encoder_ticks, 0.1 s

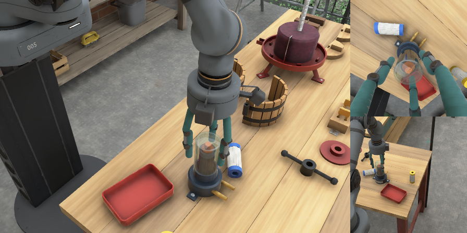R joints -14 10 47 97 -10 42 94, 610 74 889, 0 1 -100, 98 -19 0, 69. Torso joints 804. Base. Camera 863 -373 1465, -45 58 -68, 79 61 0
1884,2159,2582,3150,1931,2527,3122,69,804,0,0,2048

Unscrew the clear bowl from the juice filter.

1882,2160,2581,3151,1929,2525,3129,69,804,0,0,2048
